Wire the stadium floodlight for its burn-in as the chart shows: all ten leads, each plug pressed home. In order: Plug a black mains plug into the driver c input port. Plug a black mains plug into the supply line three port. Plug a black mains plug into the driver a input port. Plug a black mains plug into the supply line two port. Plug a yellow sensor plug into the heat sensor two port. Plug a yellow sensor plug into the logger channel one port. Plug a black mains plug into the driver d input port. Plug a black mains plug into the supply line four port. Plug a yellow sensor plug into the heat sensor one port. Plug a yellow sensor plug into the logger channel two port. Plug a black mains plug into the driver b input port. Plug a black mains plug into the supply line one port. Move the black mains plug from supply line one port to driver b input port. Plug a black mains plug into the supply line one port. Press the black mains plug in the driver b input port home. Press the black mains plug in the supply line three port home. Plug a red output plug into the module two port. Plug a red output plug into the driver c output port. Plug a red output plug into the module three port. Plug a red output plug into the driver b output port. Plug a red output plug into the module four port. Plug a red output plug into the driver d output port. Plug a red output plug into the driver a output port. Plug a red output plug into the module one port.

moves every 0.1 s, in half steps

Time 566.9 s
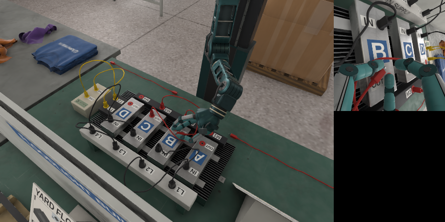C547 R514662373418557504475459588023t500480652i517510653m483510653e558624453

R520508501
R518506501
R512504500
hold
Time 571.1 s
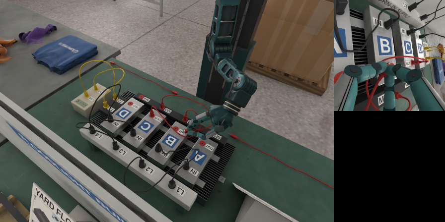C547 R525657371418557498469459586002t500486652i499500650m488507652e559624453

R529490487498460502500
R531492483498460504500
R529494481500462504500
R529496477500462504500
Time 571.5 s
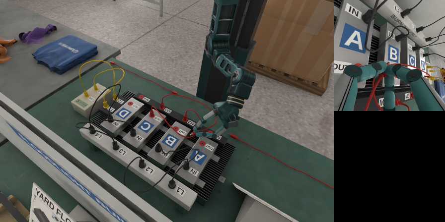C547 R531655368420555474447458574002t500486652i499500650m488507652e558624460

R527498475498460502500
R525502477498460502500
R521506479498462502500t500522487i478487480m527484479
R517508481498464502500t500520488i480488482m525485481
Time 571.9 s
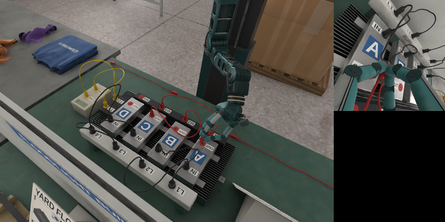C547 R537655362430553452429458557002t500486652i499500650m488507652e558624465

R513512480500466502500
R507518482500472502500
R505526486498478502500
R502530490498486502500
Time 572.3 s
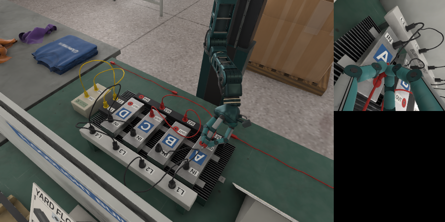C547 R539659358440551438420457542002t500487652i499500650m488507652e558624467

R500530494t500516491i484491487m520488487
R500520496500498500500t500505497i494497496m507496496
Rt500499500i501500500m499500500
Rt500499500i501501500
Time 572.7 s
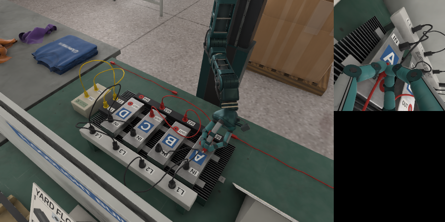C547 R539663357442551436419457540004t500485652i500500650m487508652e558624467

Rt500499500i502501500m499501500
Rt500498500i502501500m499501500
Rt500495500i507504501m495503500
Rt500493500i513508502m495503500
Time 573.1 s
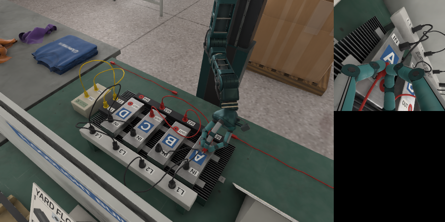C547 R540663357442551436419457540009t500482652i503501650m485509652e558624467

Rt500496500i514508502m496502500
Rt500499500m499500500
Rt500502500i506503501m501499500
hold
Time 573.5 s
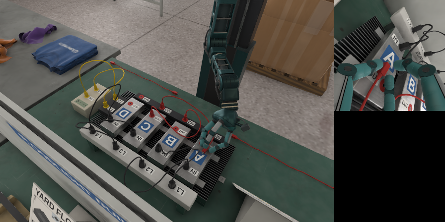C547 R540663357442551436419457540024t500479652i516509652m482511652e558624467

hold
R500510500500498498500i501501500
R500518502500496498500t500502500i498499500m502499500
R500514502t500504500i496498500m504498500
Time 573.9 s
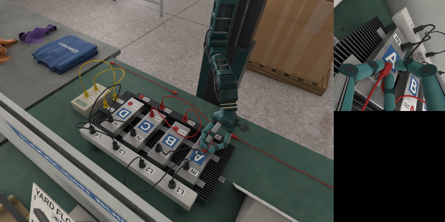C547 R540664357443551435418458538020t500481652i516509652m484509652e558624467

R500510502502498500500t500504500
Rt500504501i496498500m503498501
Rt500499501i496498500m499501501
Ri496498500
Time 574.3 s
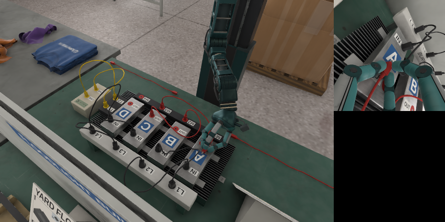C547 R540664357444551435418457538013t500485652i512507652m487508652e558624467

Ri496498500
Ri496497500
Ri496497500
Ri495497500
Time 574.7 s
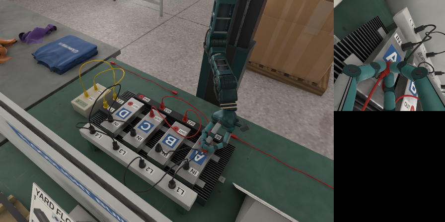C547 R540664357444551435418457538010t500484652i508504653m487508652e558624467

Rt500501500i498499499m502499500
Rt500504498i495497496m506497497
Rt500508497i492495494m510494495
Rt500508496i492495494m511494494
R500506500i494496496
R502500502
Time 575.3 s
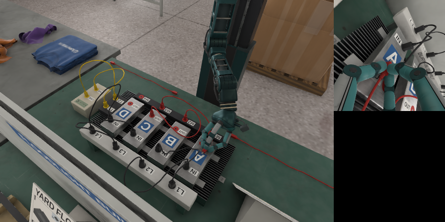C547 R540665357444551435418457538005t500486652i503502650m488507652e558624467

R506492506
R510482510
R513472515t500505498i499499499m506496497
R515468517
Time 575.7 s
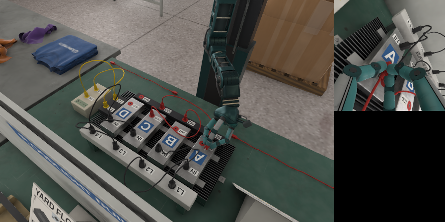C547 R542661360444552435418457537005t500485652i503502650m488507652e558624469

R513472517m507496497
R508482510
hold
hold
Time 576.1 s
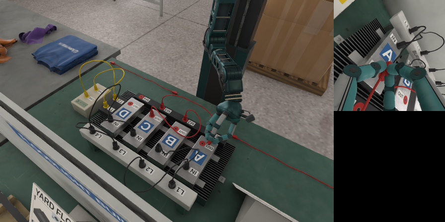C547 R543657361444552435418457537006t500485652i503502650m488507652e557624471

hold
hold
Rt500508496i497498498m509493494
Rt500514492i489493492m517489488
Rt500521488i481489485m525485481
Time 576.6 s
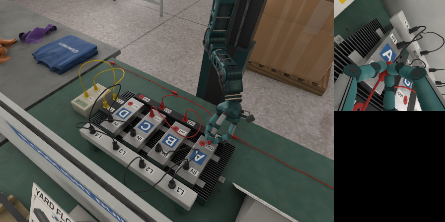C547 R543657361444552435418457538004t500486652i503502650m488507652e557624471

Ri482489486m524485482
Ri483490487m524485482
Ri484491488m524485482
Rm524484482
Rm524484481
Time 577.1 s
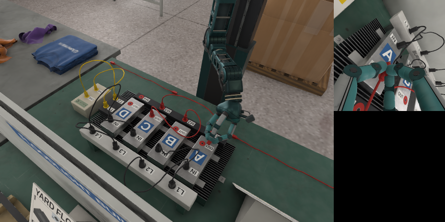C547 R543658361444552435418457538003t500486651i501501649m488507651e557624471

R500496500500500498500m524484481
R498472500502502490500i485491488m524484481
R492446500507504480500m524484481
R480428499513510466500t500522487i483490487m526483480
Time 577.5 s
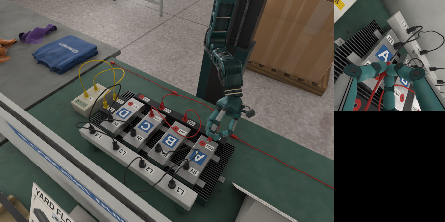C547 R542650362448559438415464538003t500486651i501501649m488507651e558624470

R466424503518514457500i484490487m526483480
R444422510520520451500t500524485i481488484m528481476
R423428519520524449500t500527482i478487480m531480472
R407440530520530449500t499528481i476486479m532479470
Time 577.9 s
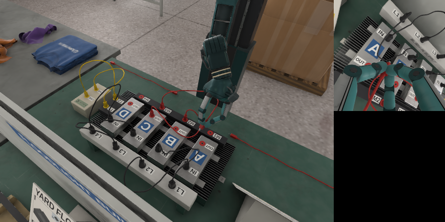C547 R531636365465582454412489547002t500487651i501501649m489507651e555624453

R400456542520532449500i477486479m532479470
R406482548522532447500m532479470
R416508549524532443500t499528481i477487480m532478470
R436536542524534441500t499528481m532478470
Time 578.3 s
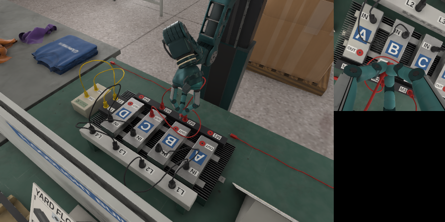C547 R515633373488595471423510563002t500487651i501501649m489507651e541620442

R457554530524534441500t499528481m532478470
R477566521526532445500t499526483i480488483m530479473
R487570516528530449500t499520488i487492491m524482481
R496568512528528459500t499523486i484491488m527481478
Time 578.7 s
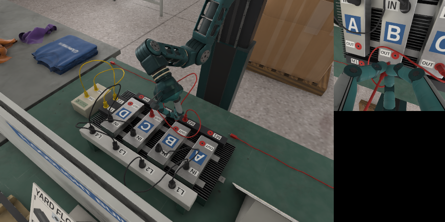C547 R509648379527596491450522584002t500487651i501501649m488507651e533618440

R498562510525526469500t499526483i481489484m530479473
R500552506517516483500t499528480i478487480m532478469
R500540504510508492500t499528481m532478470
R500524502504504498500t499528481i478487481m532477470
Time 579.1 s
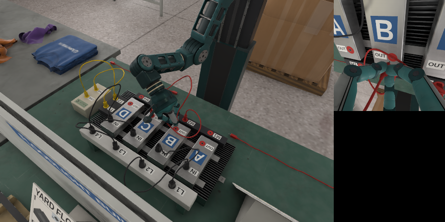C547 R509658381538593498462517591002t500487651i501501649m489507651e531617440

Rt500522487i478487480m528484479
Rt500519489i481489484m524486483
hold
hold
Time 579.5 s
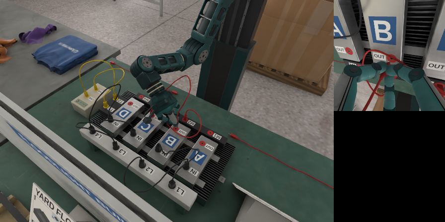C547 R509658381538593498462517591002t500487651i501500649m488507651e531617440

R500506500500500504500
R498512502500500506500
R500512502
R500510500
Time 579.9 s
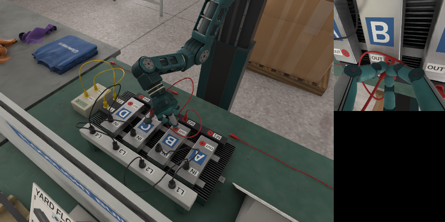C547 R509660381535594498462517591002t500487651i501500649m488507651e532618440

R500510500
R500510500
R502508500t500521488i481489483m526485481
R502506500t500523486i478487480m529483477
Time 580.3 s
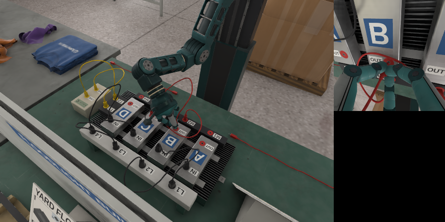C547 R509661381535594498462517591001t500487651i500500648m488507651e532618440

Rt500526483i476486476m532482473
Rt500527482i474485474m533481471
Rm533481472
R502504500500500500500
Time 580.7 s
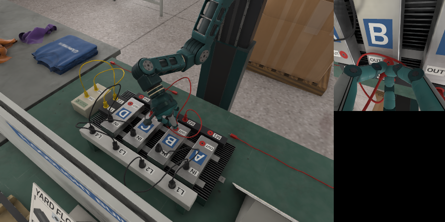C547 R509662381535594498462517591001t500487651i499500648m489507651e532618440

R502506500
R502508500
R502510500
hold
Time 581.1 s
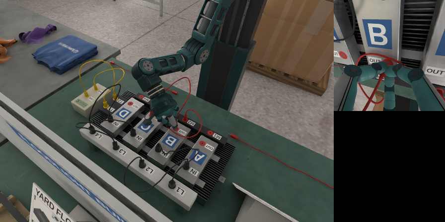C547 R509662381535594497462517591002t500487651i499499648m489507651e532618440

R504510500
hold
R504508500
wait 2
R504512500
R504516500
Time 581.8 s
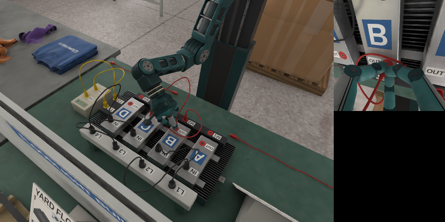C547 R508662381535594497462517591002t500487651i499499647m488507651e532618440

R506518500
R506518500
hold
hold
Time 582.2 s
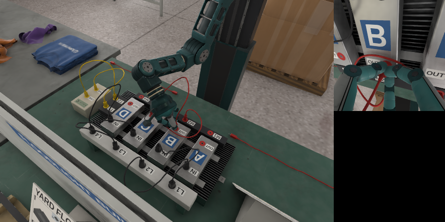C547 R508664381535594497462517591000t500489650i497498646m490506650e532618440

R506510498t500525484i478487477
hold
Rt500499501i504503504m502499500
Rt500505498i498499500m509495496
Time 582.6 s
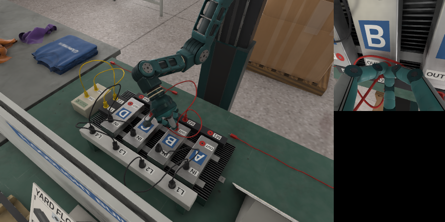C547 R508664381535594497462517591001t500489650i497498646m490506650e532618441

R504502500t500502499i503502502m505497497
R502496500t500496500i512507504m499501499
R502496500t500492501i519511505m493504501
Rt500492501i519511505
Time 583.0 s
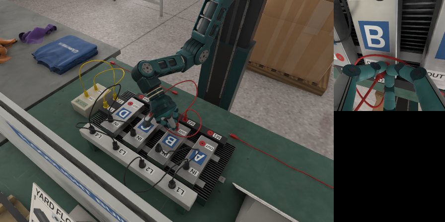C547 R508664381535594498462517591008t500484651i506504650m487507651e532618441

Rt500493502i512507503m493504502
Rt500498501m497502501
hold
hold
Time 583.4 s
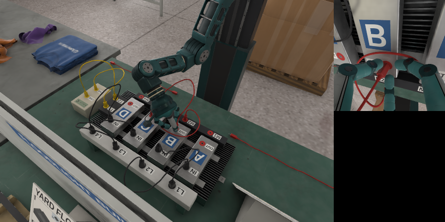C547 R509664381535594498462517591025t500478653i517510652m482511653e532618441

R498500500
hold
R498500502
Ri502501501
hold
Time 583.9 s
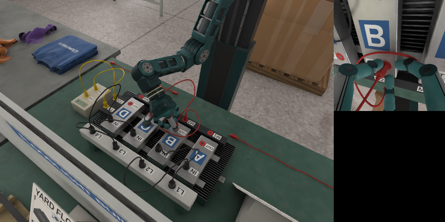C547 R508664381535594498462517591025t500479653i518510653m482511653e532618441

Ri501501500
R502494498502500506500
R504484498501498518500
R510478498501496528500
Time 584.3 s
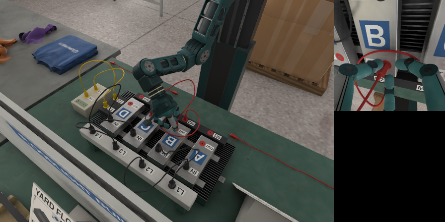C547 R508662381530595498460514591026t500479653i518511653m482511653e534618441

R516476499503496536500
R522480497503498536500
R526488495503498532500
R522494497501498524500
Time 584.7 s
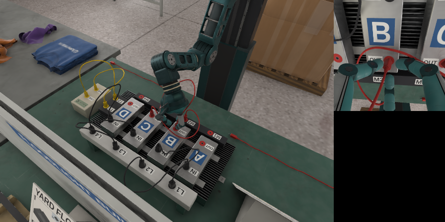C547 R512659380505600500456503590026t500479653i519511653m482511653e542621444

R510498498502498512500
hold
hold
Rt500506500i496497500m505497500
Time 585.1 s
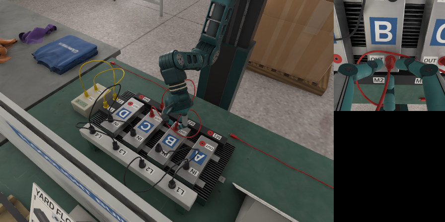C547 R513658380500600500456500590026t500479653i519511653m482511653e544622445

hold
Rt500506500i495497500m505497500
Rt500506500i495497500m505497500
Rt500506500i495497500m505497500
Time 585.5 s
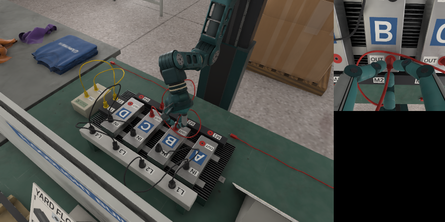C547 R513658380500600500456500590013t500486653i514508653m487508653e544622445

Rt500506500i495497500m505497500
Rt500506500i495497500m505497500
Rt500501499i495497499m505497499
Rt500502499i498499499m502499499
